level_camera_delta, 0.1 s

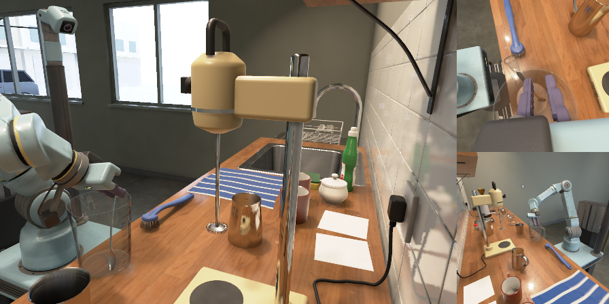R -238 243 573, 46 68 57, 87 -21 -46, 18. Camera 396, 0 26 97, 100 -2 0

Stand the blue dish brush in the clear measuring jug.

R499488503
